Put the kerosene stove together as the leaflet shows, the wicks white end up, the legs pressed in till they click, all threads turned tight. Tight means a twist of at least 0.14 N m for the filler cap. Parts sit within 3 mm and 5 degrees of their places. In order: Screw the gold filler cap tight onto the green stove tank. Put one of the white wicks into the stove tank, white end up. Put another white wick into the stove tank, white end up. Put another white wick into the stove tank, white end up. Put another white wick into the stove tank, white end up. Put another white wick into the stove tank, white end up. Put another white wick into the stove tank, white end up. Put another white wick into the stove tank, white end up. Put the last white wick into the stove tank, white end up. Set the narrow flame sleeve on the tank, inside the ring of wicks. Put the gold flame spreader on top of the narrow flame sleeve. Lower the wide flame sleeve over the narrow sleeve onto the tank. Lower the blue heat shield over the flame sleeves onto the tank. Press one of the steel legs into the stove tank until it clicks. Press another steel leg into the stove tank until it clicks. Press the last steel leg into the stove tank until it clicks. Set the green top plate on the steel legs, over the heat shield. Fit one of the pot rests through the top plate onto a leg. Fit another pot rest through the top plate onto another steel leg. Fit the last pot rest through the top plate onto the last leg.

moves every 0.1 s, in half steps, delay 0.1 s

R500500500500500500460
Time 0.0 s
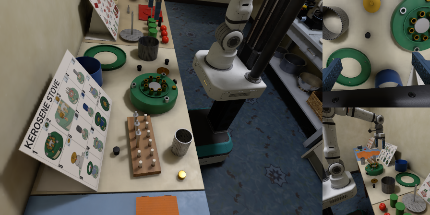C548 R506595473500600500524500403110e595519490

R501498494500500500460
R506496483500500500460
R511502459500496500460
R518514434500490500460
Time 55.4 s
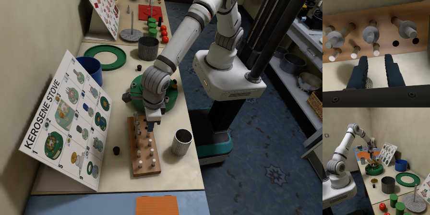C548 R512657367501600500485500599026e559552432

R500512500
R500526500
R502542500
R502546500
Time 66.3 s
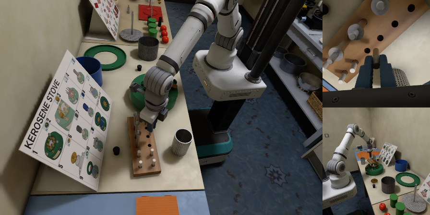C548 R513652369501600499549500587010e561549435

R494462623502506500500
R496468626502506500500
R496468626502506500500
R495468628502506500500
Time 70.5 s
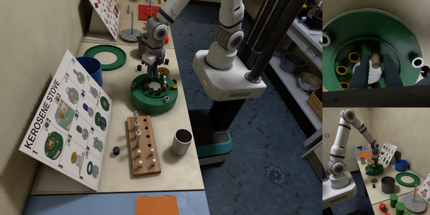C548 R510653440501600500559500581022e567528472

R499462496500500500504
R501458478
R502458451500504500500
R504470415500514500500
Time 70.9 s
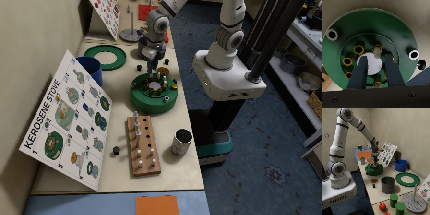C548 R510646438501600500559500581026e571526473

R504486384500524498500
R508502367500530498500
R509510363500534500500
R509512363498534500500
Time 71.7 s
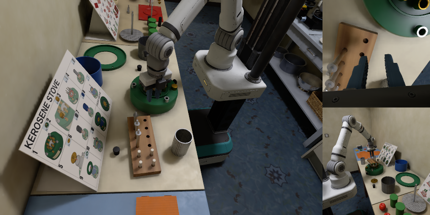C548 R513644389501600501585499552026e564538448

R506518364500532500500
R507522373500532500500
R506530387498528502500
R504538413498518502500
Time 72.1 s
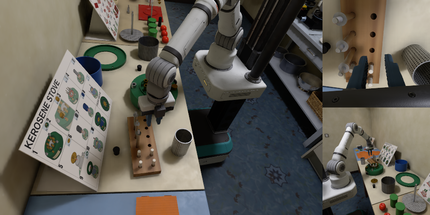C548 R515648358501600501596498529026e561555427

R503542439
R501538467
R501526488
R501512496
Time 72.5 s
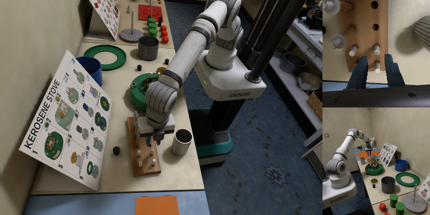C548 R516655347501600501597499524026e560563421

R500504498
hold
hold
hold
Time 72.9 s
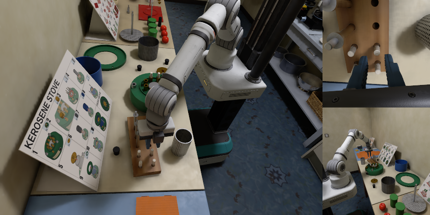C548 R516657347501600500597499524026e559564420

R500512502
R500526502
R502542502
R502548500
R502542500
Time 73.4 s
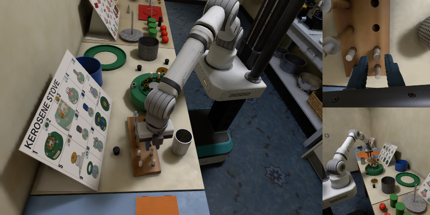C548 R516662347501600500597499524026e559566419

R502528500
R500514500
hold
hold
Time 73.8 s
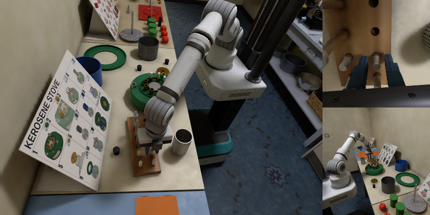C548 R516669347501600500597499524026e558569418

R500498500500500500474
hold
hold
hold
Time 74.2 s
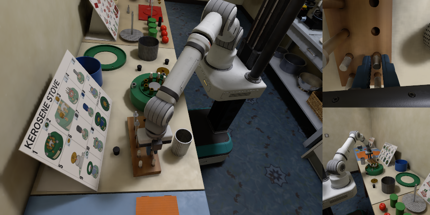C548 R516669347501600500597499524012e558569418

hold
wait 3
R500488500
R500474500
R500464500
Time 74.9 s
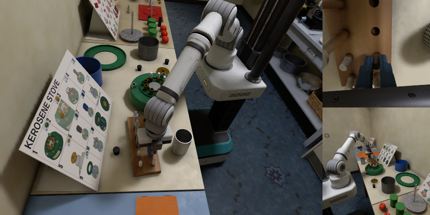C548 R516667347501600500597499524010e558568418

R501462504
R501456516
R503446535
R504440566500506500500
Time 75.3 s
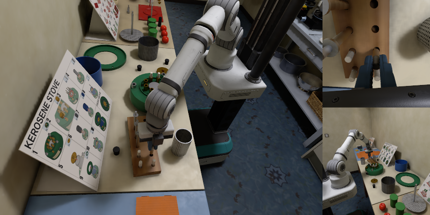C548 R516659349501600500597499524010e560561423

R506442595500512500500
R506450618500516498500
R508458626500518498500
R508464628502518500500
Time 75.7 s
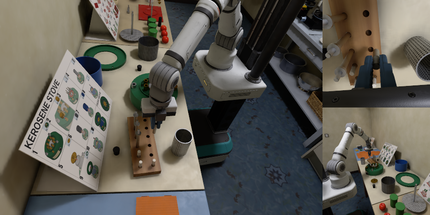C548 R517649366501600499599499517010e563548434

R509464631502518500500
R509464631502518498500
R508466628502518498500
R507474620502518500500
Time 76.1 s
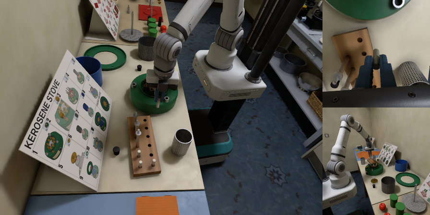C548 R519641393501600499600499504010e569534453

R507484610502516500500
R506502589
R502518566
R500526537502502500500
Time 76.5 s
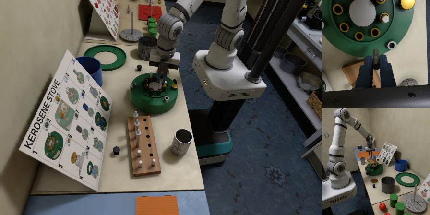C548 R520639417501600499600499493010e575526468

R501522515500502500500
R501514504
hold
hold
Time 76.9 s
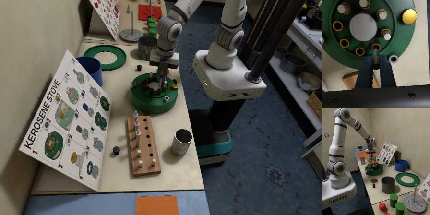C548 R520643420501600500600499493010e574526467

hold
R500508498
R502516498
R502518500
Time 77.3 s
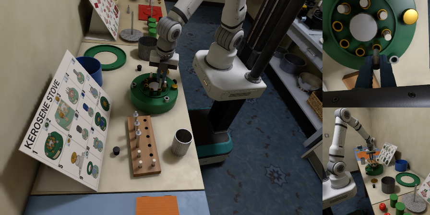C548 R520644420501600500600499493010e574527467

R502516500
R500516500
R500520500
R500526500
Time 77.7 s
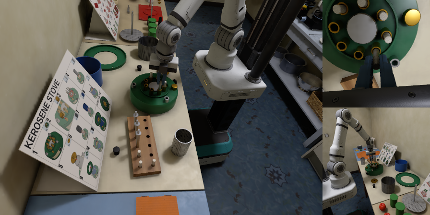C548 R520648420501600500600499493010e573528466

R500530500
R502528500
R500520500
R500510500
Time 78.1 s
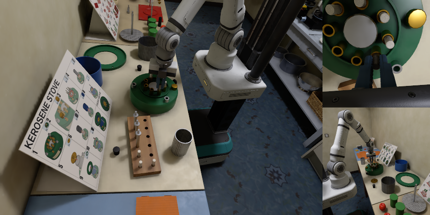C548 R520654420501600500600499493010e569529463

R500504500
hold
hold
R500500500500500500512
hold
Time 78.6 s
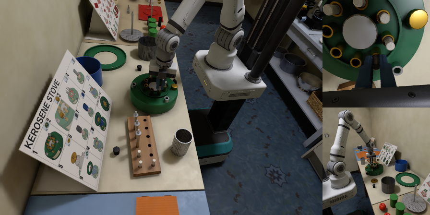C548 R520654420501600500600499493010e569530463

hold
hold
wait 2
R500486500
R500472500
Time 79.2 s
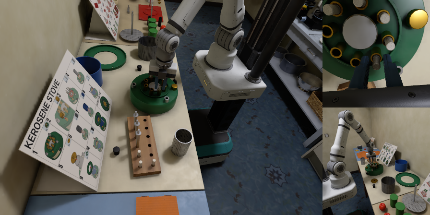C548 R520654420501600500600499493022e569529463

R500464498
R500466490500500500504
R498474463500502500500
R498484434500506500500
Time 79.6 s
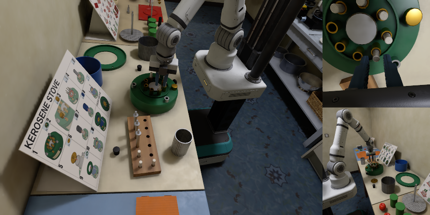C548 R520647418501600499600499493025e572528464

R496494401500516500500
R495500378500524500500
R496504366500526500500
R496506362500528500500
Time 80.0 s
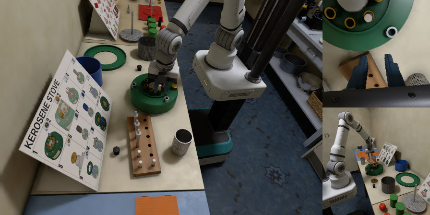C548 R520646401501600500598499483026e569532455

R496506362500528500500
R496508362498528500500
R494508362498528500500
R494508362498528500500
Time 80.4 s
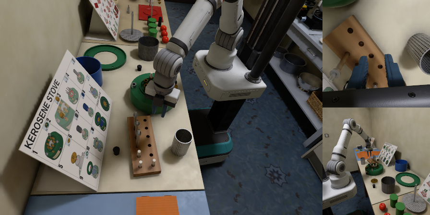C548 R519647369501600500592499461026e564547434

R495514370498526500500
R496522383498524500500
R497532409500516502500
R497538436
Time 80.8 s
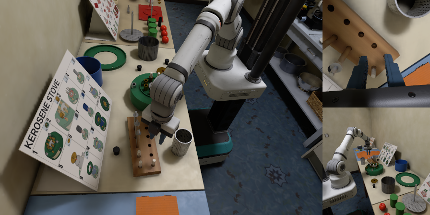C548 R518650343501600501584499445026e561566418

R499536467
R499526487498500500500
R498512498
hold
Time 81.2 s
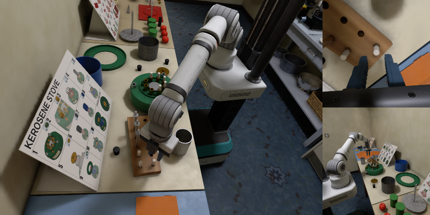C548 R518657337501600501583500444026e560572414

R500500500
hold
hold
R500512500
R500526500
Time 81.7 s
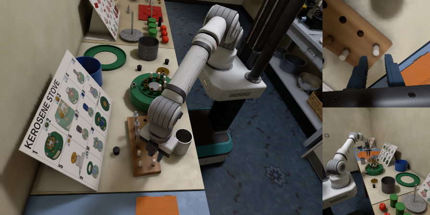C548 R518658337501600500583500444026e560572414

R500544500
R502548502
R502542502498500500500
R500528500
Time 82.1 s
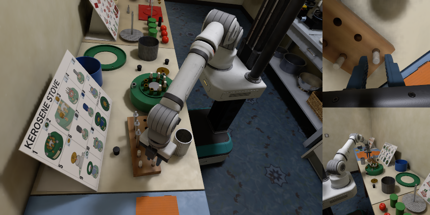C548 R518667337501600500583499444026e559576413

R500514500
hold
hold
R500498500500500500474
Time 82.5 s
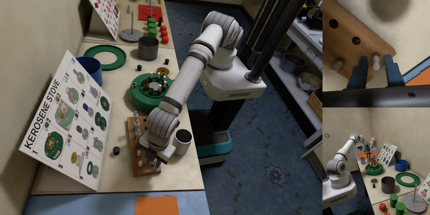C548 R518669337501600500583499444026e559576413

hold
hold
hold
hold
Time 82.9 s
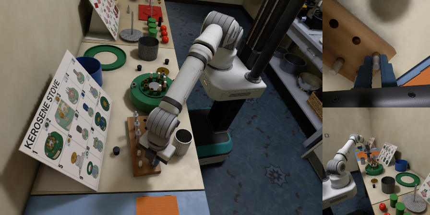C548 R518669337501600500583499444010e559576413

hold
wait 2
R500488500
R500474500
R500464500
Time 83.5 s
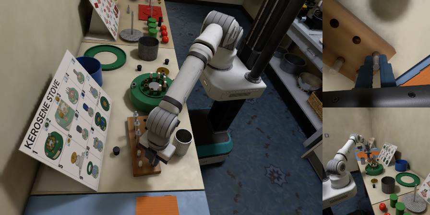C548 R518667337501600500583499444010e559576413

R499464504
R497458514
R495448532
R493446564
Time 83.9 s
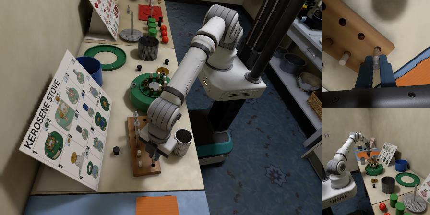C548 R517658340501600499583499444010e560569416

R488450594
R484458615
R482466623
R483472627
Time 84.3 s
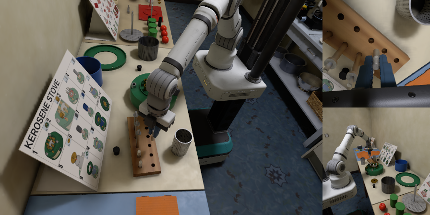C548 R514649361501600499583499444010e561551431

R483472629
R483472629502502500500
R481474627
R481474627
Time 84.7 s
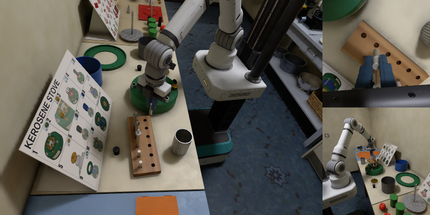C548 R511644385501600499583499444010e563541444

R481474627
R483474629
R481476627
R483484619
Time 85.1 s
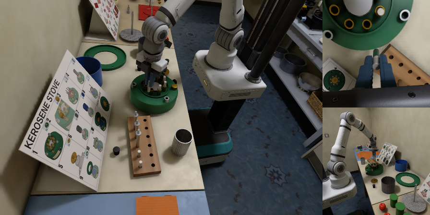C548 R508639411501600499583499444010e566532460

R484494605
R489510581
R492524560
R493528533
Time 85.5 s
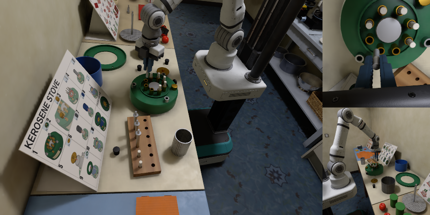C548 R505640432501600499583499444010e569527471

R497522514
R500512502
hold
R500500500
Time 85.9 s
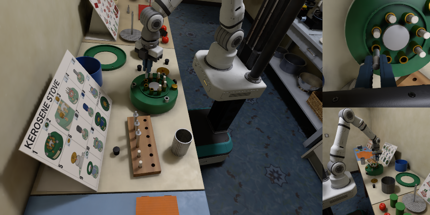C548 R504643434501600500583499444010e567528471

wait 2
R500508500
R498516500
R498518500
R500516500
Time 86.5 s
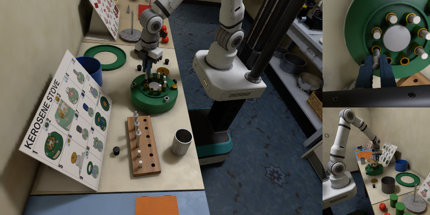C548 R504646434501600500583499444010e566529470

R502516500
R500520500
R500526500
R500530500
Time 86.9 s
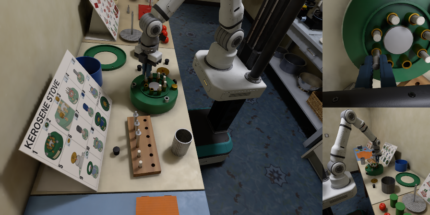C548 R504650434501600500583499444010e563530469

R500526500
R500520500
hold
hold
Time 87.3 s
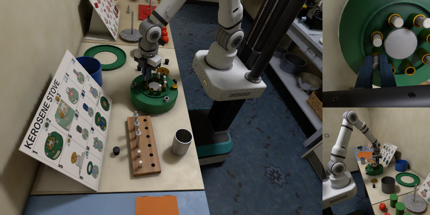C548 R504654434501600500583499444010e561531468

R500500500
hold
R500500500500500500512
hold
hold
